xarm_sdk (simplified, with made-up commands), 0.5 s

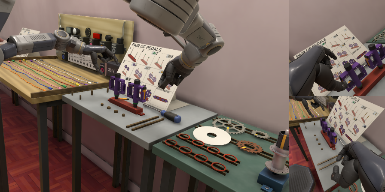R 354 -278 179, -30 36 -88, 78 63 0, 5, tips 17 33 106, 18 61 108, 7 43 74, -10 40 66, -22 39 60. L 446 90 172, 42 -39 -82, -76 34 -55, 48, tips 15 -3 124, 15 -90 126, 7 -43 74, -10 -40 66, -22 -39 59. Base. Camera -272 -741 390, 73 61 -30, 66 -74 9
right.set_servo_cartesian([353.6, -277.6, 179.3, 180.0, -28.0, 129.2])
right.set_gripper_position(43)
right.move_thumb(17.1, 32.7, 106.3)
right.move_index(18.1, 61.5, 107.9)
right.move_middle(6.6, 43.5, 73.9)
right.move_ring(-9.8, 40.1, 66.1)
right.move_little(-21.5, 38.9, 59.8)
left.set_servo_cartesian([446.0, 89.5, 172.1, -146.0, -8.7, -119.7])
left.set_gripper_position(427)
left.move_thumb(15.5, -3.2, 124.2)
left.move_index(14.9, -89.9, 125.7)
left.move_middle(6.7, -43.1, 74.3)
left.move_ring(-9.9, -40.5, 65.9)
left.move_little(-21.5, -39.1, 59.4)
base.move(0.0, 0.0, 0.0)

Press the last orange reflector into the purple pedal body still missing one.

right.set_servo_cartesian([353.4, -277.6, 179.3, 180.0, -28.0, 129.1])
right.set_gripper_position(47)
right.move_index(17.8, 60.9, 107.8)
right.move_middle(6.6, 43.5, 74.1)
right.move_ring(-9.9, 40.1, 66.0)
right.move_little(-21.2, 38.9, 59.1)
left.set_servo_cartesian([469.9, 108.2, 135.2, -160.7, -7.4, -128.5])
left.set_gripper_position(423)
left.move_thumb(15.5, -3.1, 124.2)
left.move_middle(6.6, -43.1, 74.4)
left.move_ring(-9.9, -40.8, 66.4)
left.move_little(-21.5, -39.2, 59.1)
base.move(-0.1, 0.0, 0.0)
